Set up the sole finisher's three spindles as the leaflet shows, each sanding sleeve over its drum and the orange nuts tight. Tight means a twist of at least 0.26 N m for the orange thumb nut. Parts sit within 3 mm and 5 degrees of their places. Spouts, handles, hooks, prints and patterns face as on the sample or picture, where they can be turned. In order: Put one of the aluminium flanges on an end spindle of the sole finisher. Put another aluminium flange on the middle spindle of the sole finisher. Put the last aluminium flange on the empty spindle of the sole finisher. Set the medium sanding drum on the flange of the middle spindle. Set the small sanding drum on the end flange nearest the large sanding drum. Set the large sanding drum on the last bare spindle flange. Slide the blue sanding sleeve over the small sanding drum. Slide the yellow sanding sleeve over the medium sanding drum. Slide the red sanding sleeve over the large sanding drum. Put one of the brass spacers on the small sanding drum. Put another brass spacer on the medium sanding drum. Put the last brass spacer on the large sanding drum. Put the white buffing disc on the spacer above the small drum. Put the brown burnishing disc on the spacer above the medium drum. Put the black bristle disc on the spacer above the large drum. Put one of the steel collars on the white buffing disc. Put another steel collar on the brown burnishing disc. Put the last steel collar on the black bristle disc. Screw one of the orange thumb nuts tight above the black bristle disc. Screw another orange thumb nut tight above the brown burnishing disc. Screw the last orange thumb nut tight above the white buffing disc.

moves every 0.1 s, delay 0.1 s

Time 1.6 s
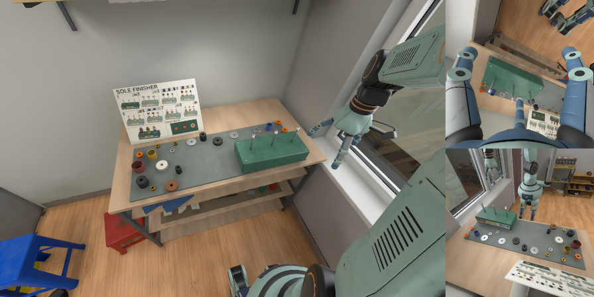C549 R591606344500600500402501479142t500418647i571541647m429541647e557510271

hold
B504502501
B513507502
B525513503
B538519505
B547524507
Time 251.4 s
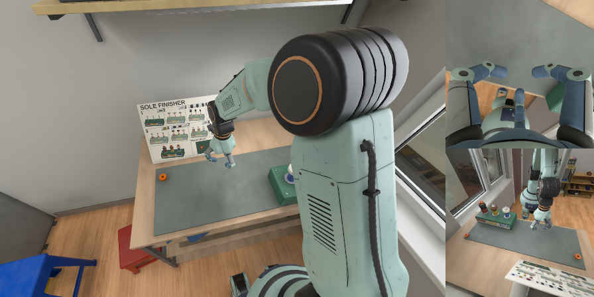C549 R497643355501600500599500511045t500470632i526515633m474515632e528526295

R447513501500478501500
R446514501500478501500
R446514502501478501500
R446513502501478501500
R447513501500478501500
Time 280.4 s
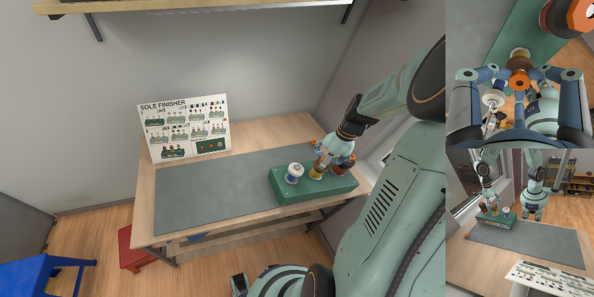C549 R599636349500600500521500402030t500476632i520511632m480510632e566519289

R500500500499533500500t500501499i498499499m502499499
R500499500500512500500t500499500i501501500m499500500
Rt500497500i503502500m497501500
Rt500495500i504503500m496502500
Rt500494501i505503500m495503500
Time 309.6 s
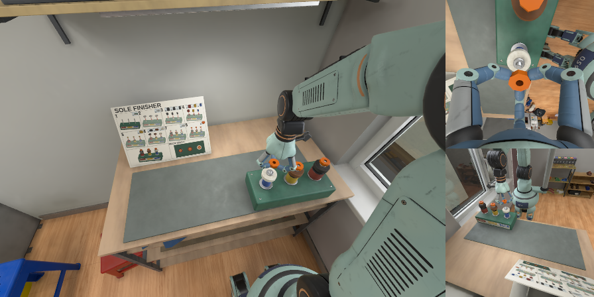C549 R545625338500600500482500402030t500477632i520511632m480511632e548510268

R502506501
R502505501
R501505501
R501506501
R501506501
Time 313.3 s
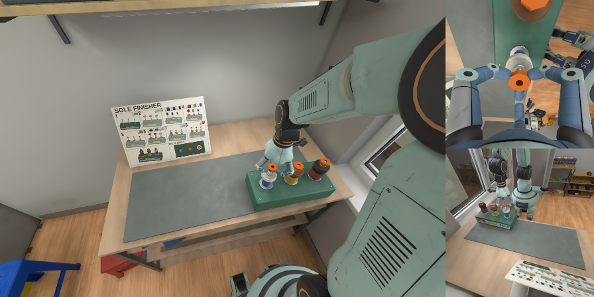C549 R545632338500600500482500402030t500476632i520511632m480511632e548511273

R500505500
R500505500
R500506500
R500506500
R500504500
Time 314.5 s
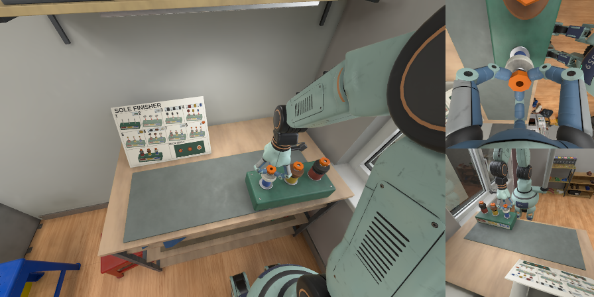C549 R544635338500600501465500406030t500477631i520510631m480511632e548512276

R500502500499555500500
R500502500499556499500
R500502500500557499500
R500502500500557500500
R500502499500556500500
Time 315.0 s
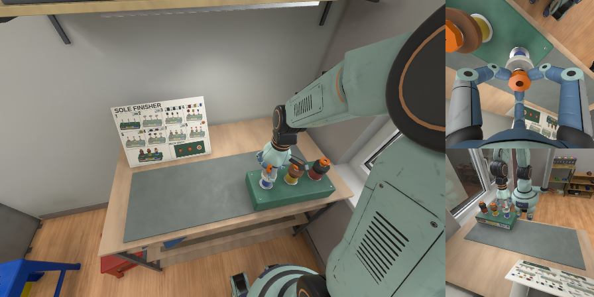C549 R544635338500600500402500481030t500477631i520510631m481511631e548512276

R500502500499557500500
R500502500499556500500
R500502499500556500500
R500502499500557500500
R499502500500556500500
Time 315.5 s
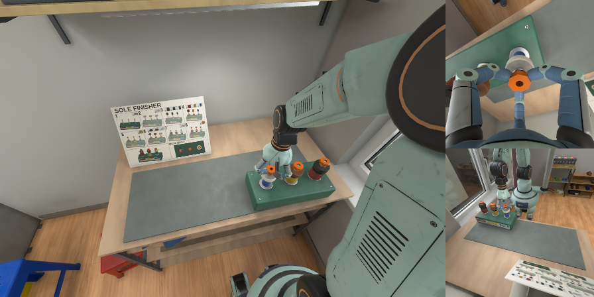C549 R544635338500600500434500575030t500477631i520510631m480510632e548512276

R499502500499556500500
R500502499499556500500
R500502499500556500500
R499502499500556500500
R499502499500557500500
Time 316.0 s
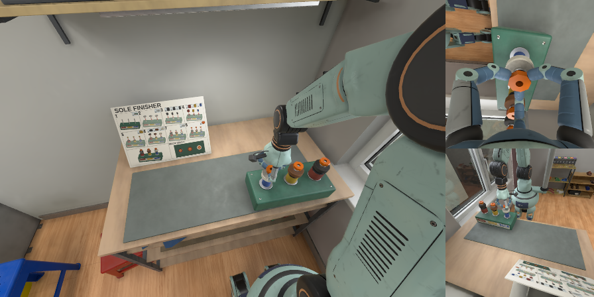C549 R545635338500600500532500595030t500477631i520510631m480510632e548512276

R499502500499556500500
R499502500499557500500
R500502500500557499500
R499502500500556499500
R499502500500556500500
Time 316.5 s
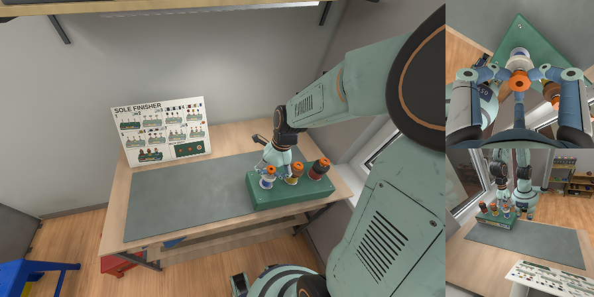C549 R545635338500600500598500520030t500477631i520510631m480510632e548512276

R500502500500556500500
R499502500500557500500
R499502500499557500500m508496496
R500502500499556500500
R500502500499556499500t500504499i493496497m507496497
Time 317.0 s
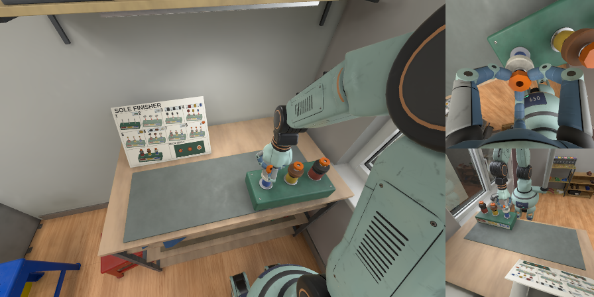C549 R544635338499600500567500426030t500477631i520510631m480511632e548512276

R500502500500540499500t500502500i497498499m503498499
R500502500500518500500t500499500i500501500m499500500
Rt500497500i502501500m498501500
Rt500495500i503502500m496502500
Ri503502500m496502500
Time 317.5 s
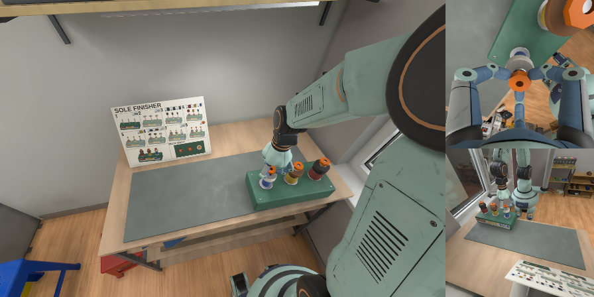C549 R544636338500600500527500404033t500475631i521511631m479512632e548512276

Ri503502500
Rm498502500
Rt500499501i502502501
Rm499501501
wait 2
R500500500500477500500
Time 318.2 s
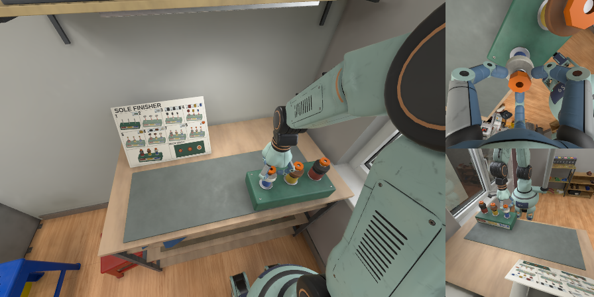C549 R544636338500600500527500404043t500471632i525514632m475514633e548512276

R500500500500454500500
R500500500500445500500
R500500500500445500500
R500500500500444500500
R500500500500444501500
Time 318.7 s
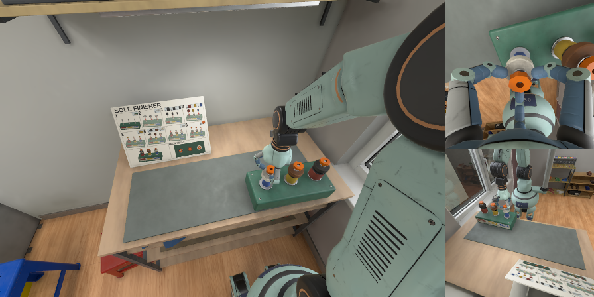C549 R544636338500600500590500457043t500471632i525515632m475514633e548512276

R500499500500445501500
R500499500500444500500
R500500500500444500500
R500500500500444501500
R500500500500445501500
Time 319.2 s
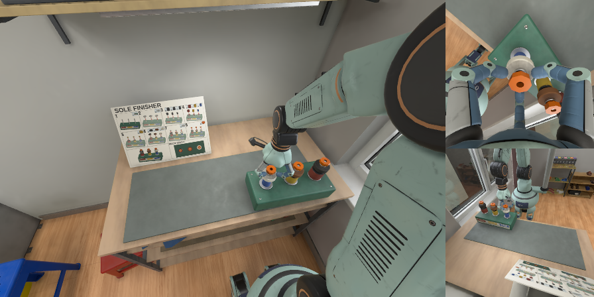C549 R544636338500600500583500556043t500471632i525515632m475514633e548512276

R500500500500444500500
R500500500500445500500
R500499500500444500500
R500499500500443500500
R500500500500444501500
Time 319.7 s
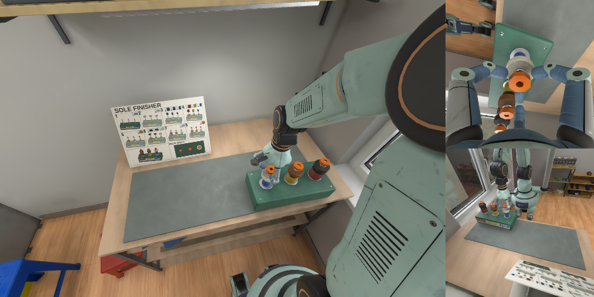C549 R544635338500600500494500600043t500471632i525515632m475514633e548512276

R500500500500444501500
R500500500500445500500
R500500500500444500500
R500500500500444500500
R500499500500445500500
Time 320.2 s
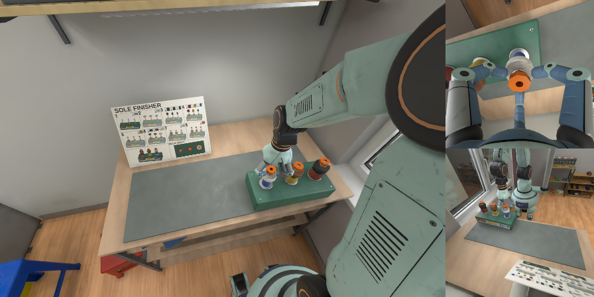C549 R544635338500600500411500545043t500471632i525515632m475514633e548512276

R500499500500445500500
R500500500500444501500
R500500500500445501500
R500500500501445500500
R500499500501445500500t500501500
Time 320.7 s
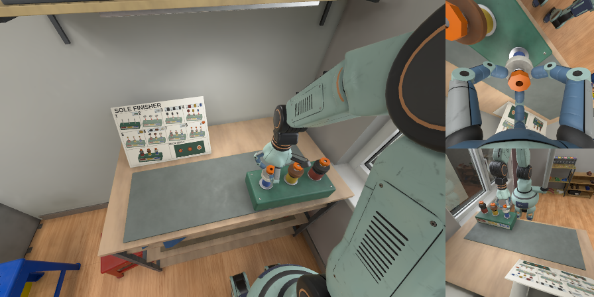C549 R544635338500600500416500446043t500471632i525515632m475514633e548512276

R500499499500444500500t500503499i497499499m504498498
R500500500500447500500t500502500i498499501m502499500
R500500500500467500500t500503499i497498499m503498498
R500500500500489500500t500505498i494497497m506497497
R500500500500498500500t500500501i500500501m500500501
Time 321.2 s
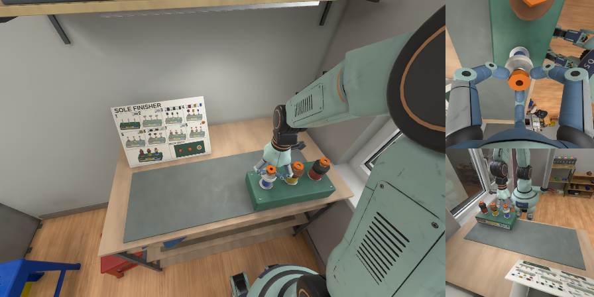C549 R544635338500600500481500402037t500474632i523513632m477513632e548512275

Rt500503501i497498501m503499501
Rt500499501i500500501m499500501
Rt500503499i496497498m504498498
Rt500505497i493496496m507496496
Rt500504498i495497497m505497498
Rt500504498i494497497m505497498
hold
Ri494496498m505497498
hold
R500500500500504500500i494496497
R500500500500523500500t500504498
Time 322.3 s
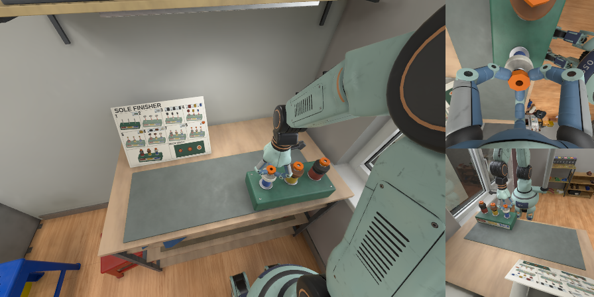C549 R544635338500600500482500402030t500476632i520512632m481511631e548512275

R499500500500544500500m506496497
R499500500500554500500t500505498
R500500500500554500500t500506497i492496495m507495496
R500500500500556500500
R500500500500557500500
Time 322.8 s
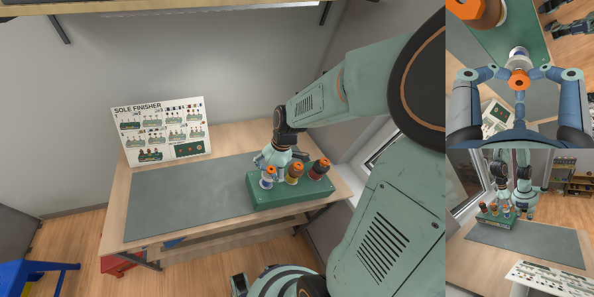C549 R544635338500600500420500440030t500476632i520511632m481511631e548512275

R500500500499557500500
R500500500499556500500
R500500500500555499500
R500500500500555499500
R500500500500556500500
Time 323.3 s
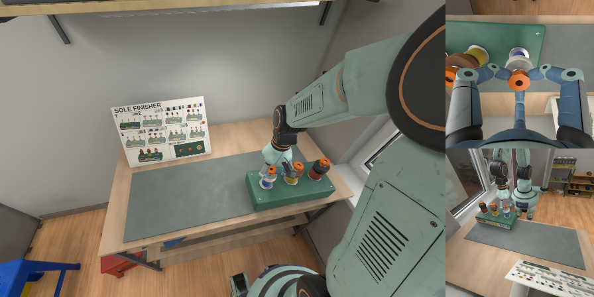C549 R544635338500600500408500539030t500477632i519511631m481511631e548512276

R500500500500556500500
R500500500500556500500
R500500500500556500500
R500499500500556500500
R500499500500555500500
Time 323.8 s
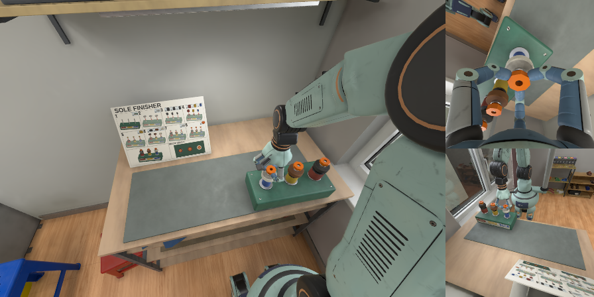C549 R544635338500600500487500599030t500477632i519511631m481511631e548512276

R500500500500556500500
R499500500500556500500
R499500500500557500500
R500500500500556500500i493495496
R500499500500555500500
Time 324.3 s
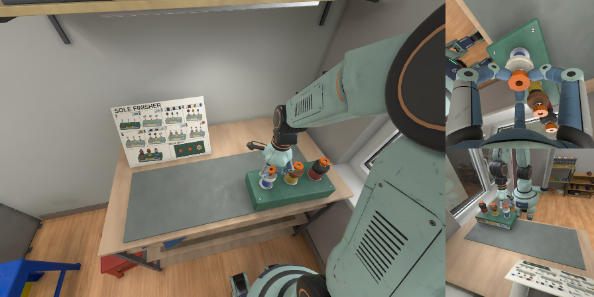C549 R545635338500600500585500553030t500477632i519512631m481511631e548512276

R499500500500555499500
R499500500500555499500
R499499500500556500500
R499500500500555500500
R499500500500556500500
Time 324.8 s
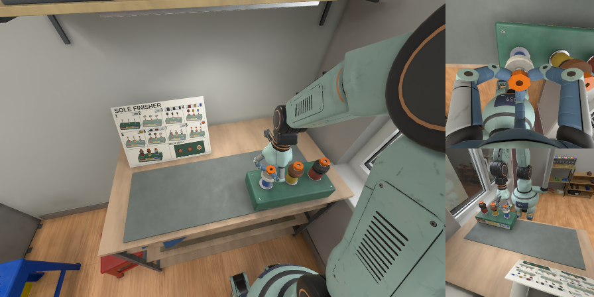C549 R545635338500600500593500464030t500477632i520511632m481512631e548512276

R499500500500556500500
R500500500500552500500t500504498i494496497m505495497
R500499500500533499500t500501499i498499499m502498499
R500499500500513499500t500499500i501501500m499501500
Rt500497500i503502500m497502500
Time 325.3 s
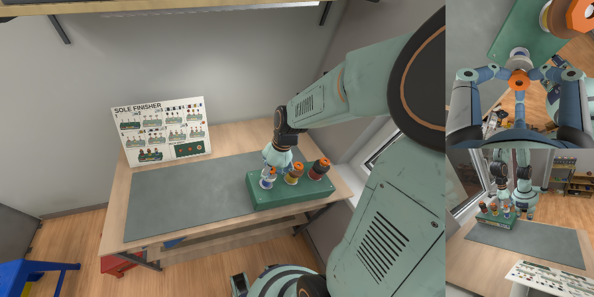C549 R545635338500600500529500404030t500476632i520511632m481511632e548512276

Rt500495500i504503500m496503500
R500500500t500494500i505503500m494503500
Rt500497500i503502500
Rm497501501
hold
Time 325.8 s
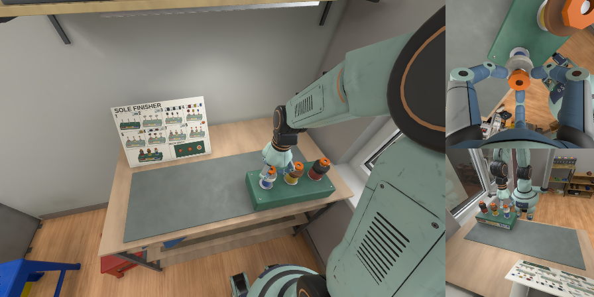C549 R545635338500600500527500404043t500470632i525515632m475515632e548512275

Rt500500501i500500501
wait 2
R500500500500477500500
R500500500500454501500
R500500500500445501500
R500500501500444500500
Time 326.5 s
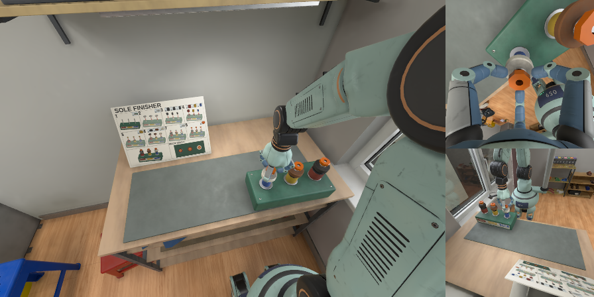C549 R545635338500600500557500418044t500470633i525515633m474515633e548512275

R500500500500444500500
R499500500500444500500
R500500500500444500500
R500500500500445500500
R500500500500444501500
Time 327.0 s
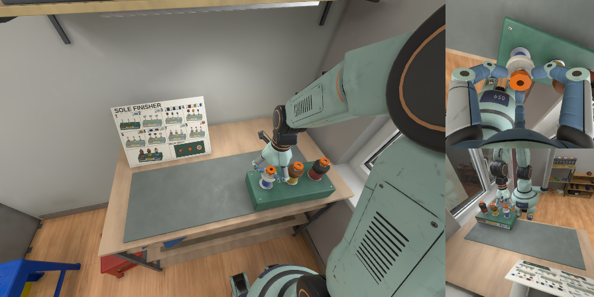C549 R544635338500600500600500508044t500470633i525515633m474515633e548512276

R500500500500445501500
R500500500500445500500
R500500500500445500500
R500500500500445500500
R500500501500445500500
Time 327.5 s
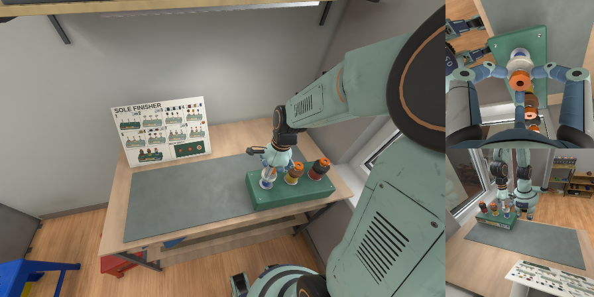C549 R544635338500600500543500590044t500470633i525515633m474515633e548512276

R500500500500443500500
R500500500500444501500
R500500500500445501500
R500500500500444500500
R500500500500445500500
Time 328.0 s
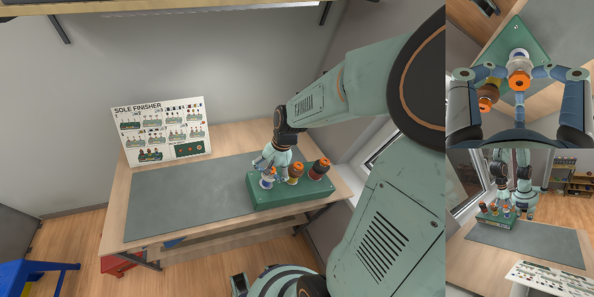C549 R544635338500600500444500583044t500470633i525515633m474515633e548512276

R500500500500444500500
R500500500500444500500
R500500500500444500500
R500500501500444500500
R500500501500444500500
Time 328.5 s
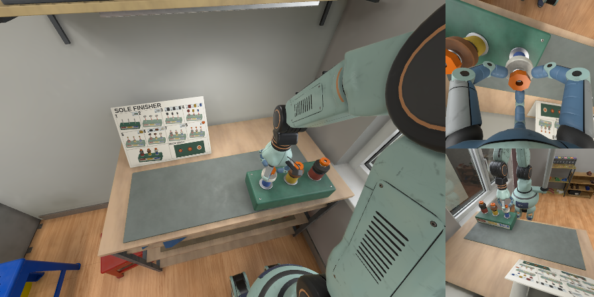C549 R544635338500600500400500493044t500470633i525515633m474515633e548512276

R500500500500444501500
R500500500500444501500t500501500
R500500500501444500500t500504498i496498498m503498498
R499500500501449500500t500503500i498499500m502498500
R499500500500468500500t500503499i496498499m503498499
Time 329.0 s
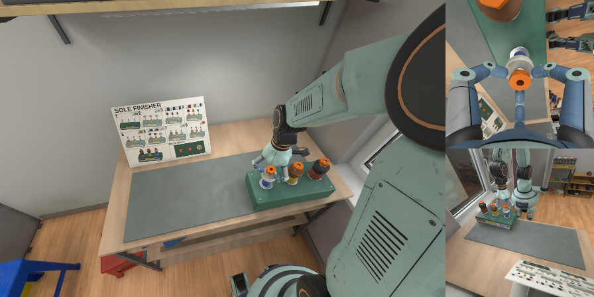C549 R544635338500600500456500410042t500471633i525515633m475515632e548512276

R500500500500488500500t500499501i500500501m499500501
R501500500500498500500t500499500m500500501
Rt500504500m504498500
Rt500505500m504498500
Rm504498500
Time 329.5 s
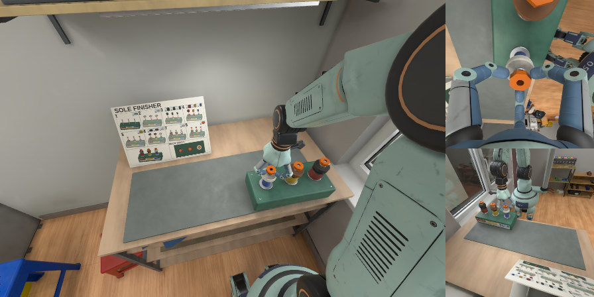C549 R544635338500600500483500401038t500473632i523514633m477513633e548512276

Rt500499500m504498500
Rt500498500m502499500
Rt500501499i496497498m503498498
Rt500505497i493496496m505497496
Rt500503499i496497498m503498498
R500500500i497498498m504498498
Rt500503499i496498498m505498498
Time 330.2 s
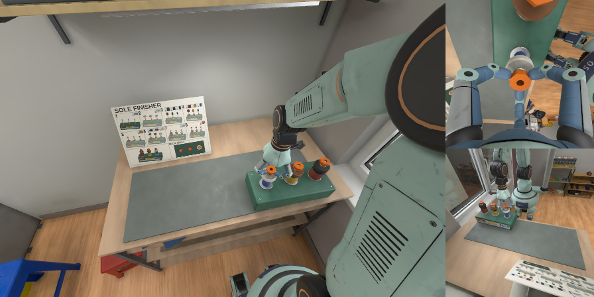C549 R544635338500600500483500402031t500476632i521512632m481511632e548512276

Rt500504498i495497498m506497497
hold
Rm505497497
R500500500500504500500
R500500500500523500500
R500500500500544500500
R500500500500554500500
R500500500500556500500t500504498i493497497m506496497
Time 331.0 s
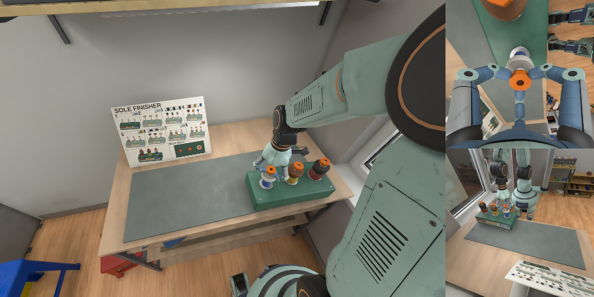C549 R544635338500600500443500418031t500476632i521512632m481511632e548512276

R501500500500556500500t500505498i492497496m507495496
R501500500500556500500
R500500499500555500500
R500500499499556500500t500505497
R500500499499556500500
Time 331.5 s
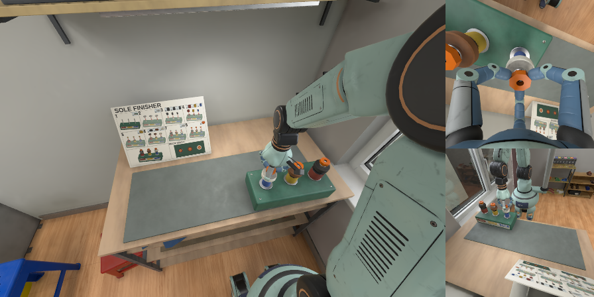C549 R545635338500600500400500507030t500477632i520512632m481510632e548512276

R500500500500556500500
R500500499500555500500
R500500499500556500500
R500500499500556500500
R499500499500556500500
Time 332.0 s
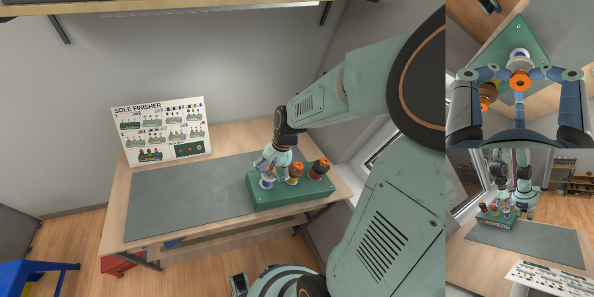C549 R545636338500600500457500590030t500477632i520512632m481511632e548512276

R499500500499555500500
R499500500499556500500
R499500500500556499500
R499500500500556499500
R499500500500556500500
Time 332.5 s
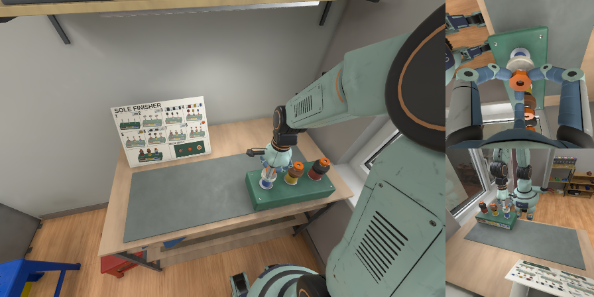C549 R544636338500600500555500584030t500477632i520512632m481511632e548512276

R499500500500557500500
R499500500500556500500
R499500500500555500500
R499500500500556500500
R499500500500557500500
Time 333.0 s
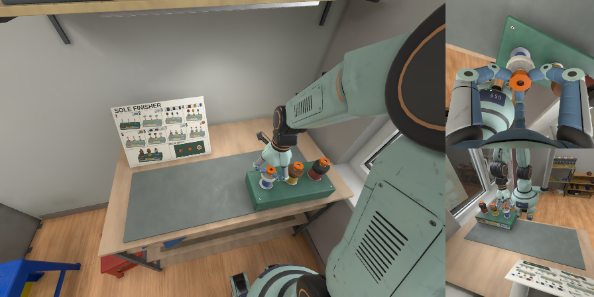C549 R544636338500600500600500494030t500477632i520512632m481511632e548512276

R500500500500556499500
R500500500500555499500
R500500500500556500500
R500500500500552500500t500504498i494497497m506497496
R500500500500533500500t500501499i498499499m502499499
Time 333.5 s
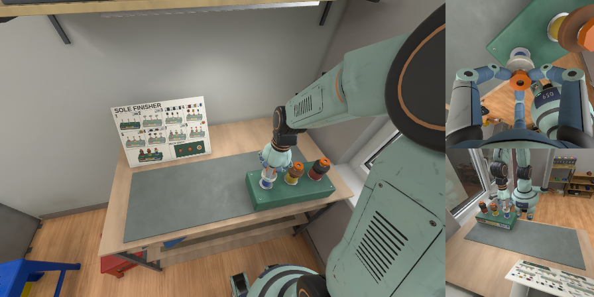C549 R544636338500600500546500411030t500477632i520512632m481511632e548512276

R500499500500512500500t500499500i501501500m499501500
Rt500497500i503502500m497501500
R500500500t500495500i504503500m496502500
hold
Ri502501500m496502500
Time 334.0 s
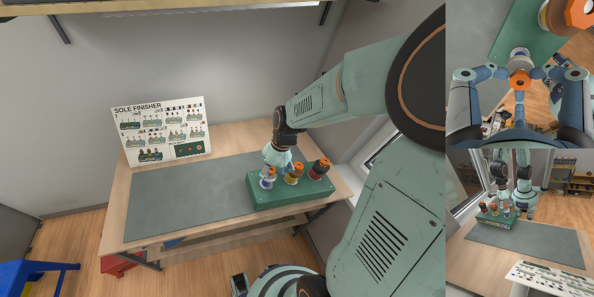C549 R544636338500600500528500404038t500473632i524514632m478512632e548512276

Rm497502500
Rt500499501i500500501
hold
Rm499501501
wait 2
R500500500500477500500i501500500
R500500500500454500500
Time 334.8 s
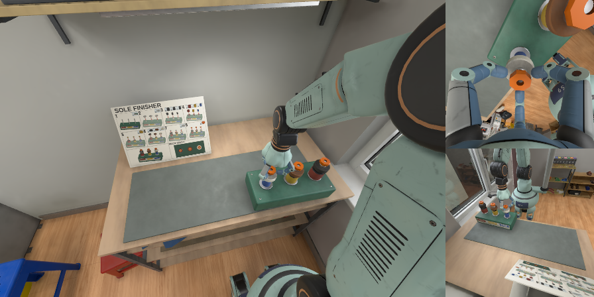C549 R544636338500600500531500405044t500470633i525515633m474515633e548512276

R500500500500444500500
R500500500500444500500
R500500500500445500500
R500500500500445501500
R500500500500444501500
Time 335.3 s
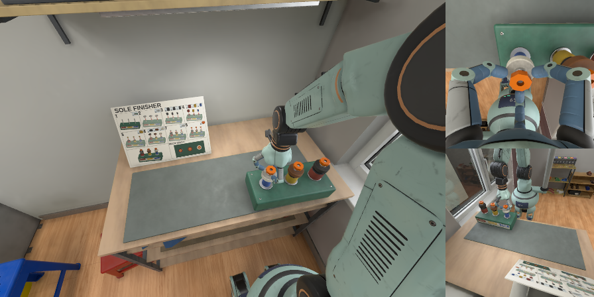C549 R544636338500600500597500478044t500470633i526515633m474515633e548512276

R500500500500445500500
R500500500500444500500
R500500500500444500500
R500500500500444500500
R500500500500445500500
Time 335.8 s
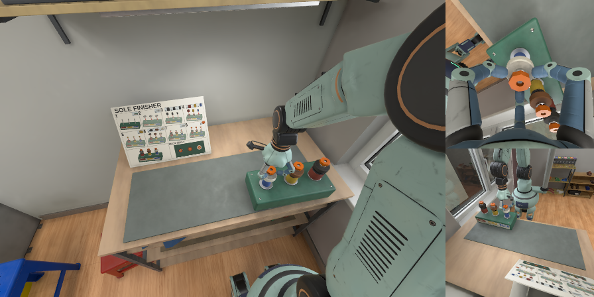C549 R544636338500600500568500573044t500470633i526515633m474515633e548512276

R500500500500445501500
R500500500500445501500
R500500500500445500500
R500500500500445500500
R500500500500445500500
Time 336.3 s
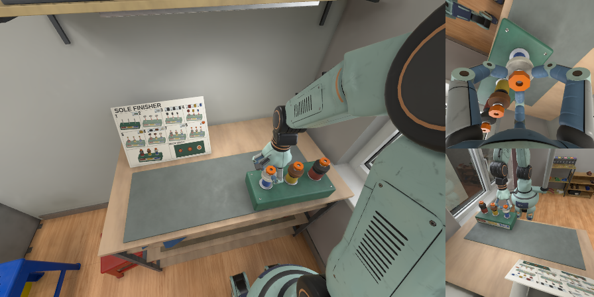C549 R544636338500600500472500596044t500470633i526515633m474515633e548512276

R500500500500445500500
R500500500500444500500
R500500500500444500500
R500500500500445500500
R500500500500444500500
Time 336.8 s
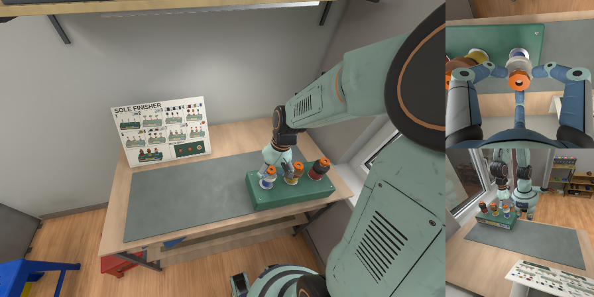C549 R544636338500600500403500525044t500470633i526515633m474515633e548512276

R500500500500444500500
R500500500500445501500
R500500500500445501500
R500500500500445500500t500502500i499500500m501499500
R500500500501445500500t500505498i494497497m506497497
